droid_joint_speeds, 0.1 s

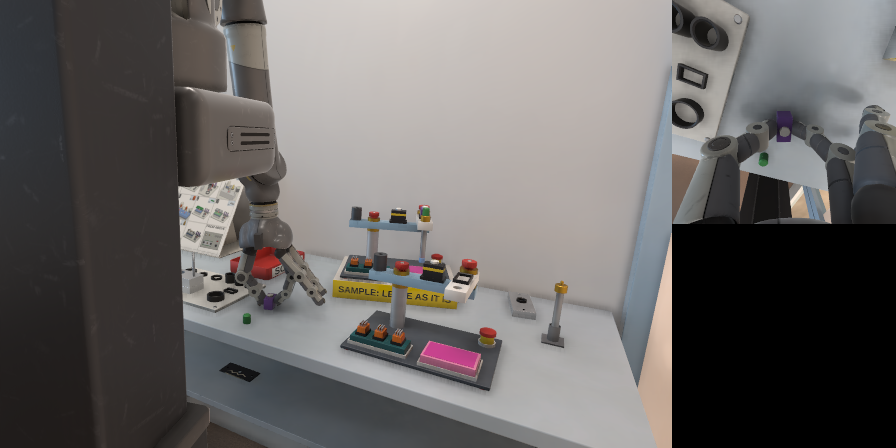R joints -15 57 -7 120 27 5 63, 467 36 33, 1 -7 -100, 14 -99 7, 13, tips 0 -19 175, 30 109 170, 0 17 177, -30 112 167. Torso joints 915. Base. Camera -338 -290 385, 95 22 -21, 23 -97 4

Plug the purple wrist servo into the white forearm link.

[-0.14, -0.36, -0.16, 0.19, -0.06, 0.24, -0.05, 1.00, 0.000, 0.000, 0.000, 0.000, -0.010, 0.001, 0.000, 0.000, 0.000, 0.000, -0.018, 0.012, -0.001, 0.000, 0.000, 0.00]
